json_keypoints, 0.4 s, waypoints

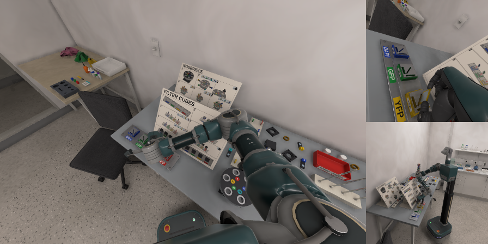R 504 53 54, 18 2 -98, 98 -6 18, 16, tips 17 25 107, 17 67 108, 6 45 63, -10 43 56, -22 42 51. Base. Head -14 51. Camera 128 -21 679, 61 -15 -78, -24 -97 0
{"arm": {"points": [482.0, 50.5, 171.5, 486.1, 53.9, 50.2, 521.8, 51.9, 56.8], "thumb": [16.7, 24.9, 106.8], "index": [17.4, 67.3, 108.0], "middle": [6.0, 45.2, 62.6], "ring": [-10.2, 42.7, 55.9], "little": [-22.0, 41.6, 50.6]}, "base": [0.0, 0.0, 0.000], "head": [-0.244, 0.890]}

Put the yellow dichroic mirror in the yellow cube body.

{"arm": {"points": [482.5, 50.3, 164.4, 494.0, 53.5, 44.5, 514.7, 52.4, 48.4], "thumb": [16.8, 29.5, 104.8], "index": [18.7, 60.4, 105.4], "middle": [6.1, 44.8, 63.0], "ring": [-10.3, 42.9, 55.8], "little": [-21.4, 41.1, 50.9]}, "base": [0.0, 0.1, 0.000]}
